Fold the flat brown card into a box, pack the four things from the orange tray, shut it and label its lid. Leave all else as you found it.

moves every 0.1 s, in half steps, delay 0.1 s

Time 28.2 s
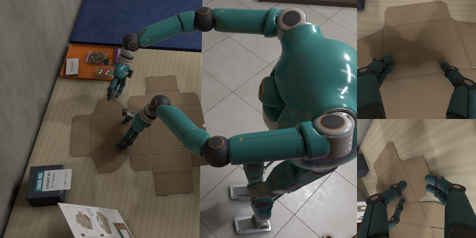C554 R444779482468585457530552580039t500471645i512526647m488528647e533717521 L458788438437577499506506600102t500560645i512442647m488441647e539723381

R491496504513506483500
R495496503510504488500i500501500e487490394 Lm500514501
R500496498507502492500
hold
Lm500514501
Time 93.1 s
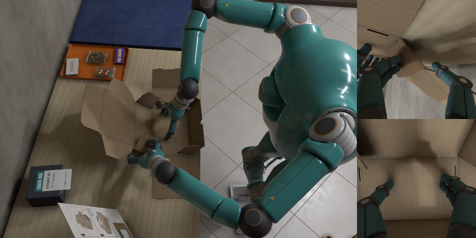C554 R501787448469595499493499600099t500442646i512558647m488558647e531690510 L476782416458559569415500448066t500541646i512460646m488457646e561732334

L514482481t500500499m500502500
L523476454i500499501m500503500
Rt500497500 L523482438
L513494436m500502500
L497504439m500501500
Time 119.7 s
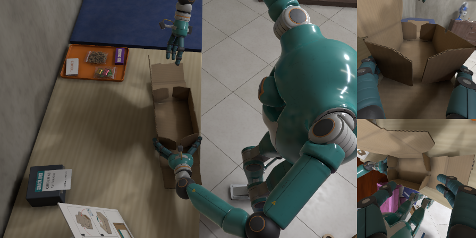C554 R506741504489577437477559577085t500448645i512550647m488550646e577681573 L510787429486526595599500515126t500591637i512416642m488418642e569737329

R486546616455488473500
R488556597458492478500
R489552582461494482500
R492548569468496484500
R497530542481498490500
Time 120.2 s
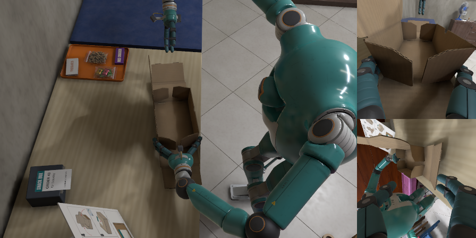C554 R503753529507549413487587548085t500448645i512550647m488550646e567697571 L510787429486526595599500515126t500591637i512416642m488418642e568737329

R499512515
hold
hold
hold
hold
L502502500
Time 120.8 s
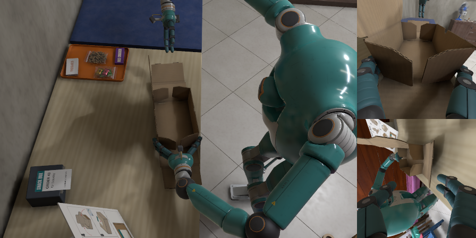C554 R503755531508547412488588546085t500448645i512550647m488550646e566700570 L510787429486526595599500515126t500591637i512416642m488418642e568737329

hold
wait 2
R492534491493498495500t500509500i500492500m500491500
R486568481486498491500t500512500i500488500m500488500
R488578462483498487500t500511500i500488500m500488500 L500502502
R493562448483500489500i500488500m500488500e466556466
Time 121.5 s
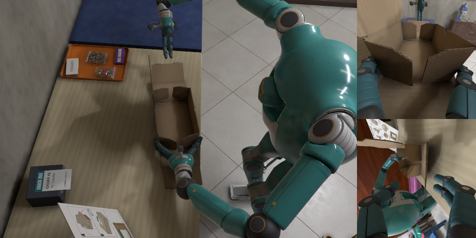C554 R501766527512539409492592538064t500459646i512540647m488540646e559711565 L510787429486526595599500515126t500591637i512416642m488418642e569737329

R504540432490500494500t500503500i500495500m500495500
R510514422496500499500t500504500i500495500m500495500
R509468437496500499500t500505500
R505434458493500497500t500505500
R504428460485502499500t500505499i500496499m500496499
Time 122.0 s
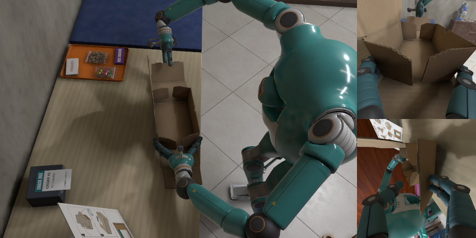C554 R502763511513531406496595531051t500465646i512533647m488533647e559709565 L511787429486526595599500515126t500591637i512415641m488418642e569737329

R508442451479500498500t500503499
R508454441477500497500t500501500i500499500m500499500e500494500 Lm500499501
R509462437476500495500t500499501m500501501e497498497 Lm500501502
R510474432477500497500e492510493 Lm500501501
R510486430477500497500e492520491 Lm500501500
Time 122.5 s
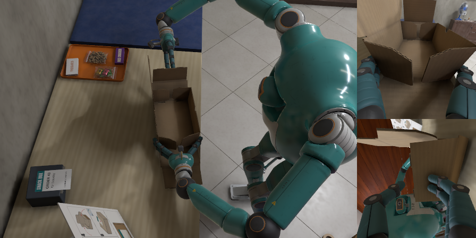C554 R505751495514511402498599511048t500467646i512532647m488532647e559707565 L511787429486526595599500515126t500591637i512416642m488417643e569737329

R508498435481500498500e489524488
R509506445485500497500e489524488 Lm500501499
R505504466
hold
Ri500501500
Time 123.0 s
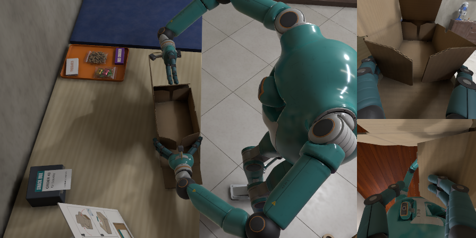C554 R506750483514500401500600500048t500467646i512531647m488532647e557712563 L511787429486526595599500515126t500591637i512416642m488418642e569737329

R500500500498500500500
hold
hold
R506522507501500504500t500505500i500496500m500495500 L500500500
R512544516502500508500t500506500i500495500
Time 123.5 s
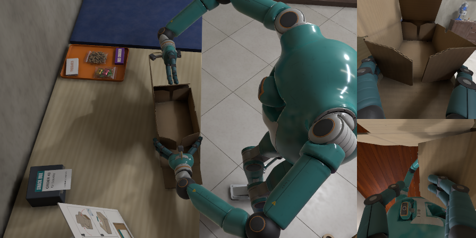C554 R506752484514500401499600500046t500468646i512530646m488530647e557713563 L511787429486526595599500515126t500591637i512416642m488418642e569737329

R509552523505500513500t500506500i500495500m500495500
R504546526512502520500t500506500i500496500m500495500
R502542520522502524500t500501499i500501500m500500501
R505536513528504527500t500508498i500495499m500496499
R508522500540508534500t500516495i500489497m500490497e524442526
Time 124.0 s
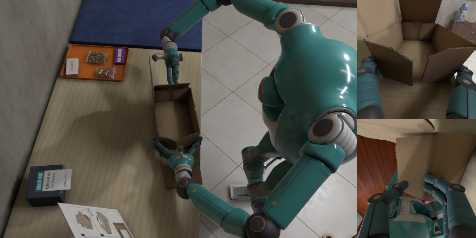C554 R508764489511517402481597515030t500476645i512524646m488522646e560713565 L511787429486526595599500515126t500591637i512416642m488418642e569737329

R508508490552514540500t500520493i500484496m500485495
R509498486558520541500t500496502i500502502m500503502
R510498488559522538500t500487505i500507503
R506496490546520531500t500483506
R502496489531516522500t500487503
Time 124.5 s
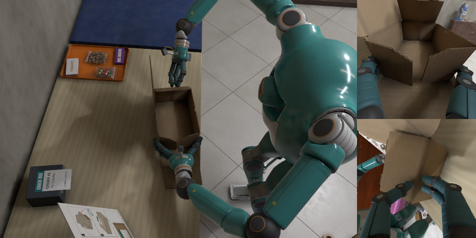C554 R510766487482560422458567561025t500479645i512521647m488520647e570692572 L511787429486526596599500515126t500591637i512416642m488418642e569737329

R500500492526514515500t500491502m500502500
R501500494523514513500
R501500496516508509500t500498501
R500500498
R498504500502502500500t500501500
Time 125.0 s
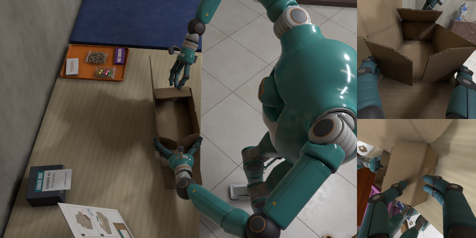C554 R510765485469569434458552574033t500471647i512522647m488522647e568681568 L511787429486526596599500515126t500591637i512416642m488418642e569737329

Rt500502499
R500502500t500504499
Rt500505499
Rt500505499e502506500
Rt500505499
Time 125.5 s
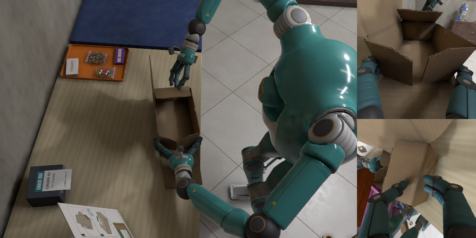C554 R510765485468568434459552575031t500474646i512522647m488522647e568681568 L511787429486526596599500515126t500591637i512416642m488418642e569737329

Rt500505499e504516507 Le500500500
R498504500t500505499e506524509
Rt500504499e509524512
Re508524510
R500504500t500503499e506524509
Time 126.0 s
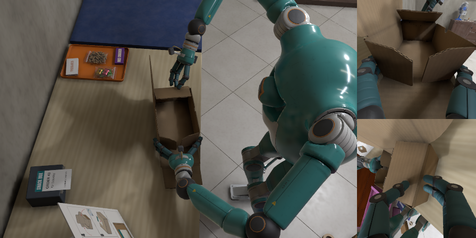C554 R510765485468569435459552575028t500477646i512522647m488522647e570686571 L511787429486526595599500515126t500591637i512416642m488418642e569737329

Re508524510
Re508530510
Re508526509
R498504500e506526507
Re508532510
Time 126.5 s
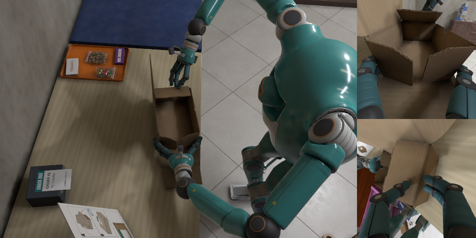C554 R510766485468569435459552575027t500478645i512522647m488522647e572693573 L511787429486526595599500515126t500590637i512416642m488418642e569737329

R498502500500500500500t500501500e510530510
Re510530510
Re508532507
Rt500499500e510532508
Re507536505
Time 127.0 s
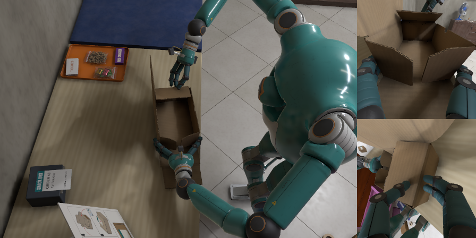C554 R510765485468569435458552575026t500478645i512522647m488522647e575701576 L511787429486526595599500515126t500590637i512417642m488418642e569737329

Re510536506
R500504500t500499501e509538504
R500504498e509542504
R502506498507506503500e504530501
R503508495520514508500
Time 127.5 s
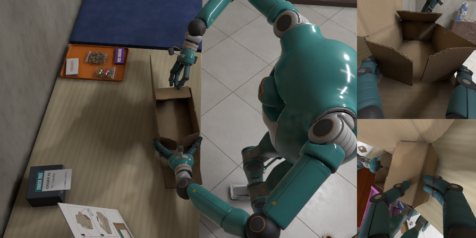C554 R510766485467570437459550576027t500478645i512522647m488522647e577710577 L511787429486526595599500515126t500590637i512416642m488418642e569737329

R505508493530518514500t500499501
R504512489534524517500e474536483
R499516488541530518500
R496520489545534517500t500499500
R492526490546534513500
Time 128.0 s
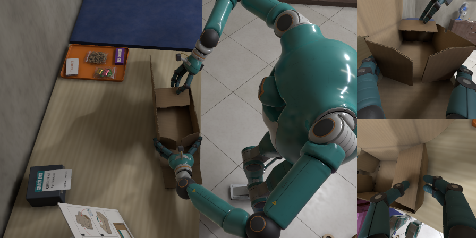C554 R510769484446579471474517595029t500476646i512522647m488522647e568720570 L511787429486526595599500515126t500590637i512417642m488418642e569737329

R494530493537528508500
R497532497519516504500
R500536500
R500538502t500501500
R500530502
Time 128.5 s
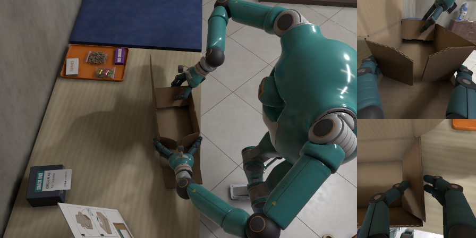C554 R509777483440580491487501599029t500476646i512522647m488522647e560730560 L511787429486526595599500515126t500590638i512417642m488418642e569737329

R500516502
Lm500499501
Lt500497502i500505502
Rt500502500 Lt500496503
Rt500501500i500494500m500494500
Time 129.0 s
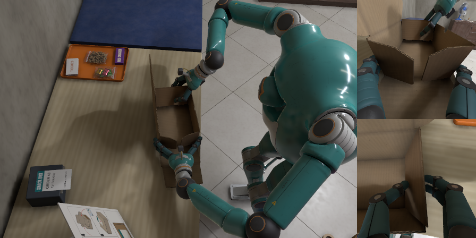C554 R509779483440580491487501599029t500476646i512522647m488522647e560731560 L511787429486526595599500515126t500590638i512419643m488417643e569737329

hold
Ri500494500m500498500
Rt500511497i500494498m500494498
Rt500521492i500488495m500487495
Rt500529487i500481491m500480491
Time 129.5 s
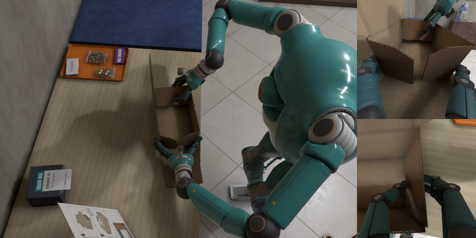C554 R509779483440580492487500599023t500479645i512518647m488518647e560731560 L511787429486526596599500514126t500589639i512419643m488417643e569737329

Rt500525488i500481492
Rt500523490i500480492m500480492
Rt500521491
hold
Rt500520490
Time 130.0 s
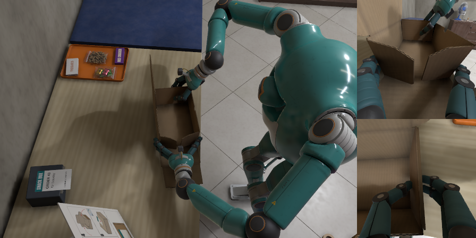C554 R509780484440580492487500599013t500484644i512515645m488515645e560731560 L511787429486526596599500514126t500589638i512419643m488417643e569736329

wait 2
Lt500498501i500502501
L500500500t500499500i500501500
Lt500501499i500499499m500499499
L500500498t500503498i500497498m500497498
Lt500504498i500496498m500495497
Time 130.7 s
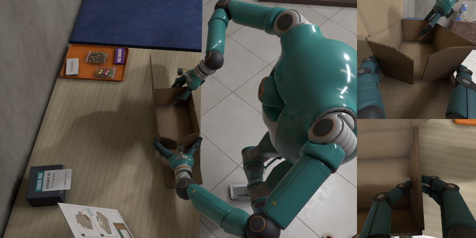C554 R509779483440580492487500599013t500484644i512514645m488514645e560731560 L511787429486526596599500514126t500591637i512417642m488417642e569736329

R500498498500500500500 L503498493t500504497i500494496m500494496
R500500500 L506492470t500507493i500488491m500490491
L509482445t500511488i500483488m500484487
L512458430
L512438432t500505494m500492494
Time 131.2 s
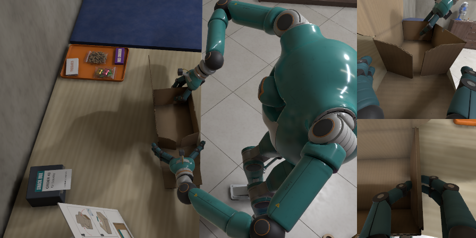C554 R509779483440580492487500599012t500484644i512514645m488513645e560731560 L512784421486526595599500515126t500600628i512402632m488402632e574731322

L507454458t500501498i500498498
Lt500500499m500497498
L500500500t500501499
Ri500484493m500485494 Lt500501499
hold
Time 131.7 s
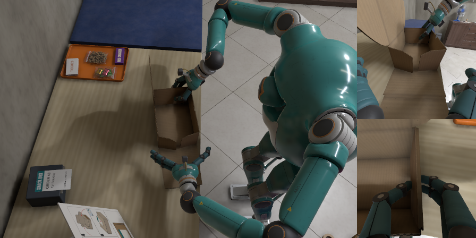C554 R509780483440580492487500599012t500484644i512513645m488513645e560731560 L513776413485526595599500515126t500601626i512398629m488397628e576726318

hold
Lt500500501i500501501m500502502
Lt500494507i500507506m500508507
Lt500484514i500517512m500518513
Lt500477517i500524515m500524515
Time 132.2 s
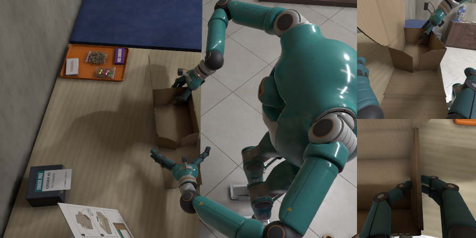C554 R509779483440580492487500599012t500484644i512513645m488513645e560731560 L513776413486526596599500515126t500595633i512405635m488405635e576726319

Lt500480513i500521512m500521512
hold
hold
hold
hold
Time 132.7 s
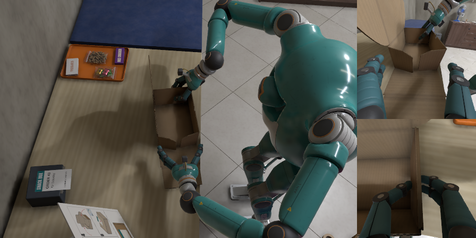C554 R509779483440580492487500599012t500484644i512513645m488513645e560731560 L513776413486526595599500515126t500575646i512426646m488425647e576726319

L513460501503494493500t500491500i500509500m500509500
L526420505504488483500t500488500i500512500m500512500e516430472
L528410514510478469500t500490499i500511499m500511499e515414474
L522422524515470458500t500492499i500511499m500510499e513428483
L512436538518464449500t500493500i500512500m500511500e507454492
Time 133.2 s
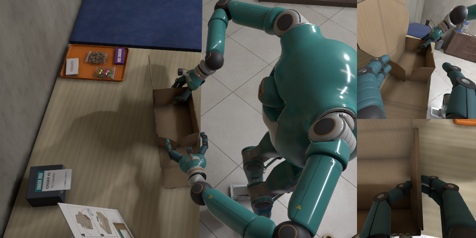C554 R509779483440580492487500599012t500484644i512513645m488513645e560731560 L518759416475523594593478530105t500562646i512441646m488440647e580711314

L503452551519462445500t500494500i500513500m500512500e496484501
L496470556517464447500t500494500i500513500m500512500e491524506
L492486559516466452500t500493500i500505500m500511500
L489494564515466454500t500492500i500505500m500505500e499626525
L486496567516466452500t500491500m500504500e500658549
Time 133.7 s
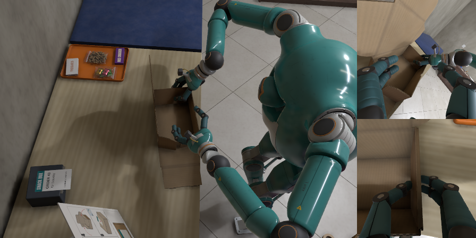C554 R509779483440580492487500599012t500484644i512513645m488513645e560731560 L516752432456525586558434549079t500552646i512455646m488456647e578723316

L481498563516464452500t500494500i500501500m500501500e493656573
L480500558515466456500t500495500i500507500m500508500e493644590
L480498551514468460500t500499500i500501500m500501500e500644615
L482502549514470462500t500501500i500501500e512644643
R500498500 L481502547512470463500t500498500e520626668
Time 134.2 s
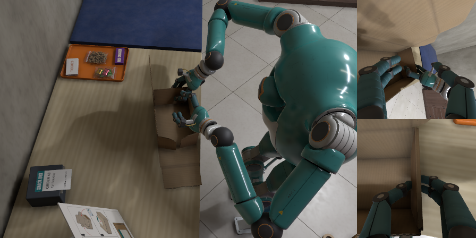C554 R509780483440580492487500599012t500484644i512513645m488513645e560731560 L512752447445534576511413548069t500545646i512459646m488460647e578763343

L481504547512470463500i500499500e525600683
L479504554512472463500e527568691
L474510567511474465500e520538690
L466510581508478472500e516508679
L460514590504486483500e517490656
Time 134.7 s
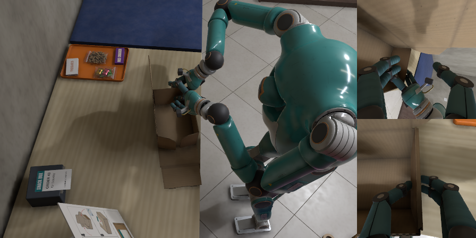C554 R509780483440580492487500599012t500484644i512513645m488513645e560731560 L506754464441546566472411536068t500543646i512458646m488458646e584778392

L455512596503494493500e505476618
L453512596
L455510587
L469504558
L486500528
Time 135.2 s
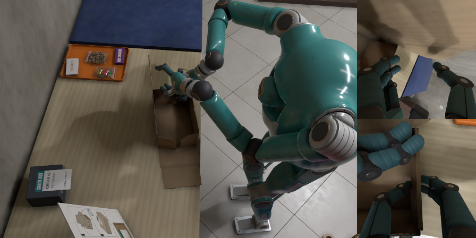C554 R509779483440580492487500599011t500484644i512513645m488513645e560731560 L495757487441548565468412535068t500543646i512458646m488458646e581771413

hold
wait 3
L500500500
hold
L506504507
L516510519e505506495
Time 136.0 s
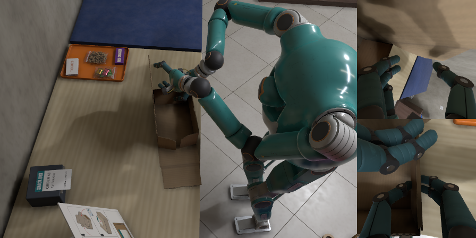C554 R509779483440580492487500599011t500484644i512513645m488513645e560731560 L495756488441547565468412535068t500543646i512458646m488458646e581771414

L518518519500502500500e506508489
Rt500521489i500485494m500486495 L510522508e508508490
L502520502e509506494
Rt500518491i500487495m500489496 L500524498e507508494
Rt500513494i500490496m500493497 L497524497m500497500e507508492
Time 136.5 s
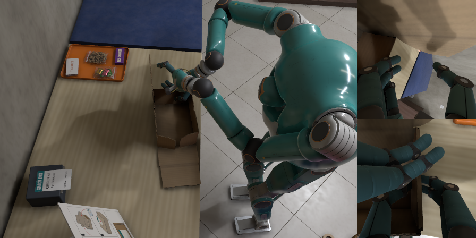C554 R510780483440580492487500599011t500485644i512513645m488512645e560731560 L498760491441547566469412535065t500543646i512461646m488461647e583772412

Rm500492497 Li500495501m500495500
Rt500514493i500488495m500490496 Li500492501m500492500
Rt500512495i500490496m500492497 Li500491501m500491500
Rt500515493i500487495m500489496 Li500490501m500490500
Rt500518491i500485494m500487495 L494522501i500489501m500489500
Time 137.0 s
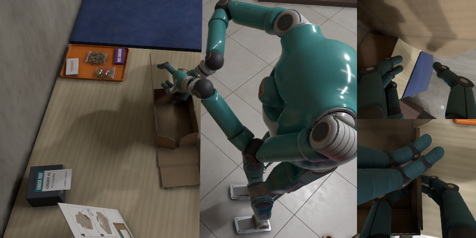C554 R510780483440580492487500599010t500486643i512513645m488513645e560731560 L498760490441547566468412535063t500543646i512464646m488463647e582772412

Rt500519490i500484493m500486494 L494530501i500488500m500488500
Rt500520490i500481492m500483493 L496532499i500487500m500488500
Li500486500m500487500
Rt500517491i500481492m500483493 L494532499i500484500m500485499
Li500483500m500484499
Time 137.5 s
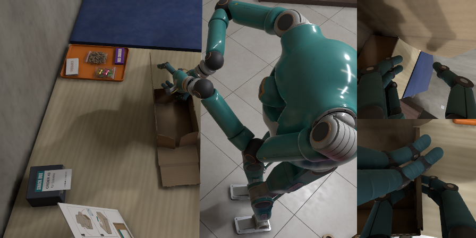C554 R509780484440580493487500599004t500490642i512512645m488511645e560731560 L498761490441547566469412536063t500543646i512464647m488463647e583772412

Ri500482492 Li500482500m500484499
Lm500483499
Li500481499m500482499
Rt500510496i500488496m500490497 Li500480499m500482498
Rt500505498i500492497m500494498 Li500480499m500482498
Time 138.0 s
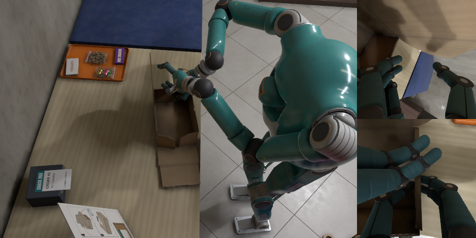C554 R509780484440580493487500599004t500490642i512511645m488511645e560731560 L498760490441548565469412536065t500543646i512462647m488461647e582772412

Rt500502499i500494498m500496499 Li500480499m500482498
Rt500500499i500495499m500497499 Li500480499
Rt500499500i500496499m500498499 Li500480499m500483498
Rt500498501i500497499m500499500 Li500480498
Rt500497501 Li500480498
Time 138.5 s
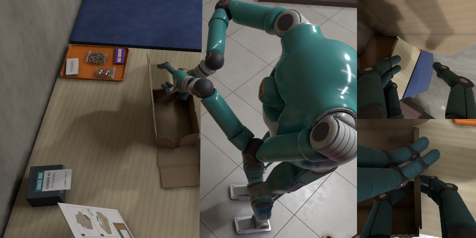C554 R510779483440580492487500599008t500488643i512513646m488513646e560731560 L498760490441547565469412536067t500543646i512460647m488459647e582772412

Rt500499500i500498499 Li500480498
Rt500499500i500498499m500499499 Li500480498
Ri500498499
Ri500498499 L496536501i500480498
Rt500499501 L496540501
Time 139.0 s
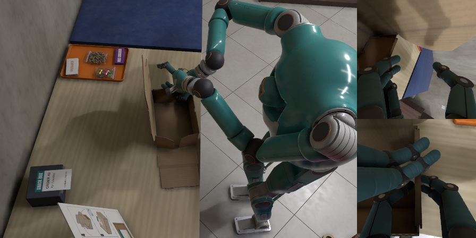C554 R510779483440580492487500599011t500486644i512514646m488514646e560731560 L498760490441547565469412536068t500543646i512459647m488458647e582772412

Li500479498
hold
R496502501 L496502501500500500500m500484498
hold
Rt500501500i500498500
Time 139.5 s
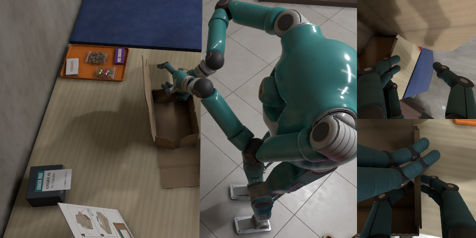C554 R509779483440580492487500599011t500485645i512513646m488513646e560731560 L498759491441549565469413537075t500543646i512452647m488451646e581772413

Rm500499500 Li500489498m500495499
Li500491499m500498499
Rm500499500 Li500493499m500500499
Li500494499m500501500
Rt500501500i500498500m500499500 Li500495499m500502500
R500504500 L497532497502500498500i500496500m500503501
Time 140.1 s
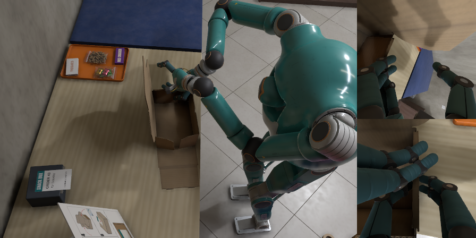C554 R509779483440580492487500599009t500486645i512513646m488512646e560731560 L498759491441547565470412536075t500543646i512451646m488451646e582772413

R500504498m500499500 L495556495503500497500i500497500m500504501
R499506496m500498500 L492562493503498497500i500495500m500502501e519516482
R497506497t500501500 L489556494i500490500
L487548495500500498500i500483500m500489500
Li500480500m500485500
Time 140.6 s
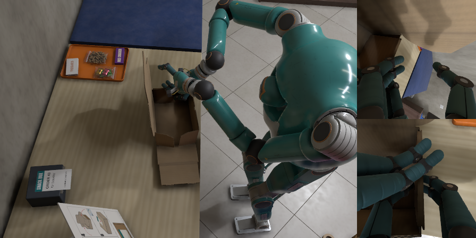C554 R510779483440580492487500599010t500487645i512515647m488513647e560731560 L499762490441546566468411534058t500543646i512468646m488469647e584773412

Li500476500m500482500
Li500474500m500480500
R496502501 L494504501500500500500i500472500m500478500
Li500470499m500476499
Rt500501500i500496499 L497510505i500473498m500479498
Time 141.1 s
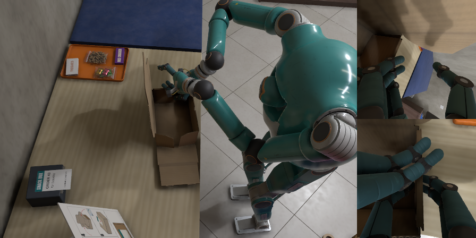C554 R509780483440580492487500599008t500487645i512513647m488512646e560731560 L498760490441548565467412535067t500543646i512460647m488459647e583772413

hold
Rt500502499
Rt500503499 Li500484498m500491499
R498502500t500504498m500497499 Lt500497499i500491499m500496499
R498500500t500509496i500493498m500493498 L502514500502504498500t500489500i500508500m500510500
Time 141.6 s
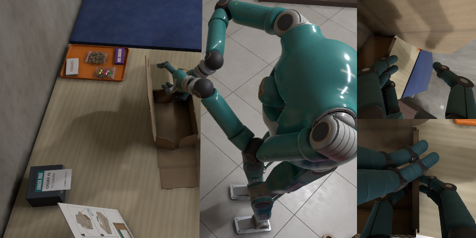C554 R509780483440580492487500599007t500487645i512512647m488511646e560731560 L498759490441547566469412535073t500543646i512454647m488453647e583772413

Rt500515493i500488495m500489495 L505502495503506497500t500488500i500511500m500512500
R500498500t500517492i500487494m500487495 L520478459511498506500t500488500i500512500m500512500e525522472
R502498502 L540456418520490516500t500489500i500512500m500512500
R504498499i500487495 L548454402514486528500t500495500i500512500m500512500
L542460409505484540500t500499500i500503500m500502500e589542467
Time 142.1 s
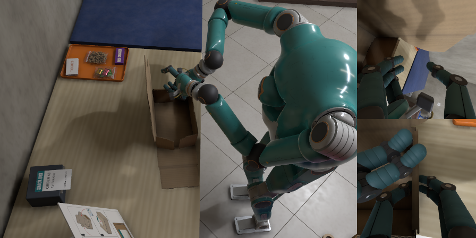C554 R509779483440580492487500599004t500489644i512511646m488510646e560731560 L504754479436537568474407527040t500527646i512469647m488469647e592779405

R491502488500504500500 L527468425488484558500t500492498i500505499m500504499e588534473
R478504474500508500500 L513476436470484572500t500498500i500503500m500502500e576528465
R472504467502508500500 L504480444457482575500t500494498i500506499m500505499e548520449
R470502466500508500500t500517491i500487494m500486494 L499482449450482572500t500487495i500512497m500512497e525514437
R470502466500508500500t500520489i500485493m500484492 L494484454446482571500t500501500i500501500m500500501e510508434
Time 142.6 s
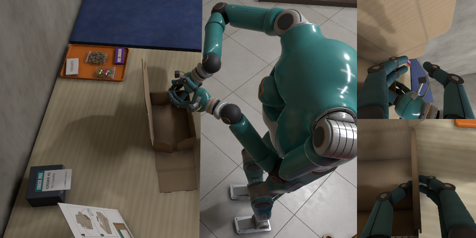C554 R505779478440580495492500600004t500489644i512510646m488510646e554734552 L508745460415505553524415547027t500521644i512477646m488476646e608786393

R473504469500508500500t500522488i500483492m500482492 L491486457443482569500t500506502i500498501m500499501
R483506479500506500500t500523487m500481491 L489486457443482566500
R494508493 L489486457442482564500
L489486459440482564500
L489488459438482564500
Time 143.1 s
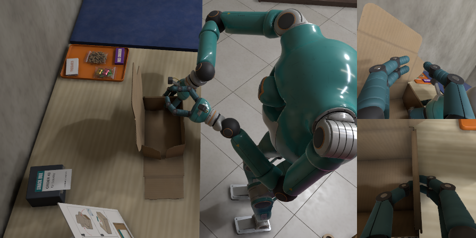C554 R500780473440580498497500600003t500489644i512510646m488510646e551736546 L505740447414475544549478584029t500523645i512477646m488477646e609786379

L487488460438482563500
L487488460440482562500
L487488460440482562500
L488488462438482563500e490496490
L488486462438484564500e482496492
